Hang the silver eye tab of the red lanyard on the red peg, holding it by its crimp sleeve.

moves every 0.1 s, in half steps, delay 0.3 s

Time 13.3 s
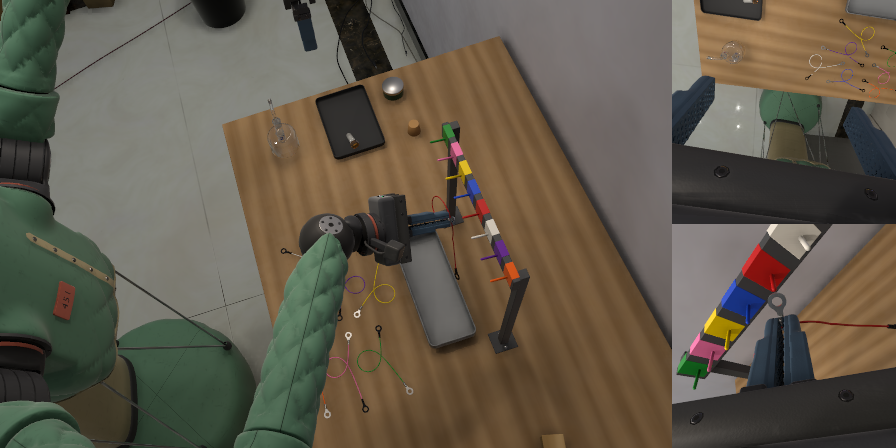C562 R513751380588536530504559419004e434699245 L460698448500600500518500402110e355664516

hold
hold
hold
R508498502
R518500503
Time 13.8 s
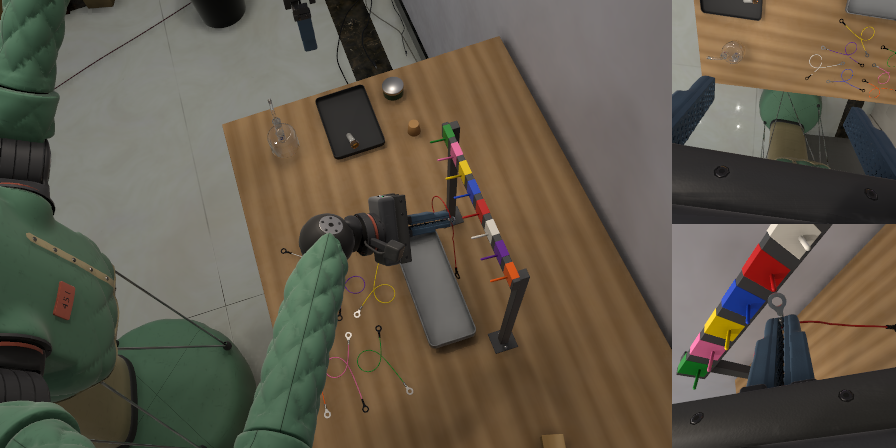C562 R513751380588536530504559419004e434699245 L460698448500600500518500402110e355664516

R520500505
R516500505
R520502505e513506519
R524502507e513504521
R520502505
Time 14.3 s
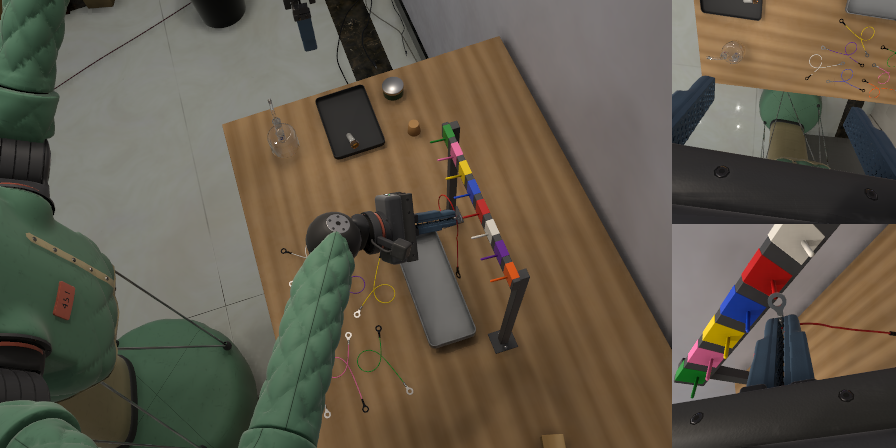C562 R516752381588536530503559419004e435700246 L460698448500600500518500402110e355664516

R514502503
hold
hold
hold
hold
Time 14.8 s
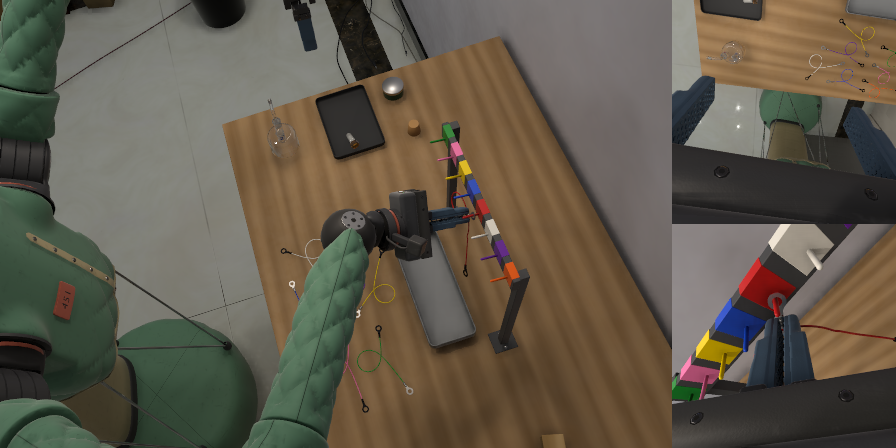C562 R522753383588536530503559419004e437700249 L460698448500600500518500402110e355664516

hold
hold
hold
hold
hold
